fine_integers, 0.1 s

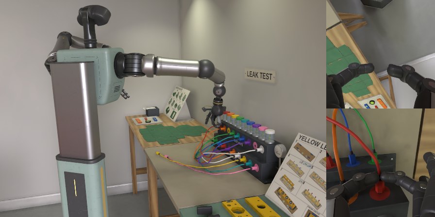R 532 -534 140, 9 14 -99, 79 59 16, 1, tips 0 -11 130, 23 78 145, 0 7 131, -23 78 145. L 432 122 319, 0 0 -100, -10 100 0, 20, tips 0 20 129, 23 -103 129, 0 -18 131, -23 -102 129. Base. Camera -1258 -884 628, 91 35 -20, 35 -94 -4
53182,-53384,13994,13954,27815,2589,96,0,-1135,12993,2303,7781,14492,0,731,13125,-2303,7788,14542,43160,12160,31880,-1507,31360,-12,1952,0,1952,12860,2303,-10273,12912,0,-1770,13080,-2303,-10247,12899,0,0,0

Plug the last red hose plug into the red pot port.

54264,-54835,14351,13935,27665,2576,0,0,281,12017,2303,7854,14500,0,-1467,11480,-2303,7723,14559,43232,12132,31844,-1506,31374,1,1963,0,1941,12864,2303,-10241,12957,0,-1831,13090,-2303,-10223,12940,-11,14,1
